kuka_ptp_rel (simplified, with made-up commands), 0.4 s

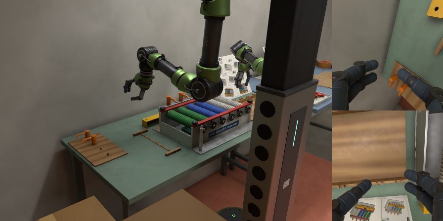R joints 21 -12 114 -37 -86 -114, 363 -399 164, 0 0 -100, 0 100 0, 53, tips 0 -35 145, 12 35 147, -12 35 147. L joints 5 -4 113 -4 -105 6, 532 288 220, 68 20 -71, -70 -12 -71, 31, tips 0 25 145, 12 -23 147, -12 -24 146. Torso joints 772. Base. Camera -658 1058 719, 71 -59 -39, -64 -76 0

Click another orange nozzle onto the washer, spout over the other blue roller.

R: GRIP(53.4)
L: PTP_REL {A1 7.28, A2 10.70, A3 -16.03, A4 -17.34, A5 -2.30, A6 -27.01}
L: GRIP(31.7)
